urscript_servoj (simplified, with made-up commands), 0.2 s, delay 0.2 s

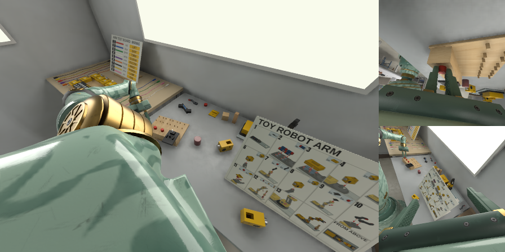R joints 107 58 -44 92 -87 107 -86, 479 -233 557, 22 82 -53, 91 3 42, 110. L joints 135 118 -135 61 -108 123 4, 171 613 65, 10 -66 -75, 99 14 0, 17. Torso joints 252. Base. Head 62 47. Camera 141 70 566, 33 60 -73, 88 -48 0
right: servoj([1.8613, 1.0089, -0.7751, 1.6085, -1.5183, 1.8639, -1.5081])
right: rq_move(0)
left: servoj([2.3559, 2.0566, -2.3611, 1.0728, -1.8887, 2.1394, 0.0619])
left: rq_move(216)
set_torso([0.252])
set_base([0.000, 0.000, 0.0000])
set_head([1.0748, 0.8127])

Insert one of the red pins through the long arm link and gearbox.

left: servoj([2.2149, 2.0637, -2.1929, 1.1685, -1.8872, 2.1921, 0.0993])
left: rq_move(220)
set_base([0.000, 0.000, -0.0001])
